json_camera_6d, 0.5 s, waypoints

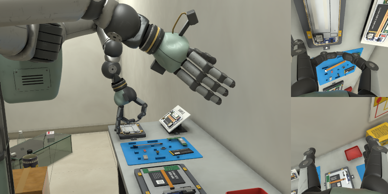R 153 -51 772, 87 43 24, -1 51 -86, 126, tips 0 -75 145, 23 74 147, 0 74 147, -23 74 147. L -34 96 1426, 43 88 20, 89 -45 7, 12, tips 0 16 129, 23 -92 138, 0 -14 130, -23 -88 140. Base. Camera 1298, -4 -98 -20
{"right": {"position": [0.153, -0.051, 0.772], "rotation": [0.493, -0.747, -0.446, -0.009, 0.508, -0.861], "gripper": 0.126, "thumb": [0.000, -0.075, 0.145], "index": [0.023, 0.074, 0.147], "middle": [0.000, 0.074, 0.147], "ring": [-0.023, 0.074, 0.147]}, "left": {"position": [-0.034, 0.096, 1.426], "rotation": [-0.154, -0.142, 0.978, 0.889, -0.452, 0.074], "gripper": 0.012, "thumb": [0.000, 0.016, 0.129], "index": [0.023, -0.092, 0.138], "middle": [0.000, -0.014, 0.130], "ring": [-0.023, -0.088, 0.140]}, "base": [0.000, 0.000, 0.000]}

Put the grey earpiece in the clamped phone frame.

{"right": {"position": [0.153, -0.051, 0.772], "rotation": [0.493, -0.747, -0.446, -0.010, 0.507, -0.862], "gripper": 0.126, "thumb": [0.000, -0.075, 0.145], "index": [0.023, 0.074, 0.147], "middle": [0.000, 0.074, 0.147], "ring": [-0.023, 0.074, 0.147]}, "left": {"position": [-0.072, 0.089, 1.535], "rotation": [-0.181, -0.206, 0.962, 0.968, -0.210, 0.137], "gripper": 0.000, "thumb": [0.000, 0.013, 0.127], "index": [0.023, -0.094, 0.137], "middle": [0.000, -0.010, 0.129], "ring": [-0.023, -0.088, 0.140]}, "base": [0.000, 0.000, 0.000]}
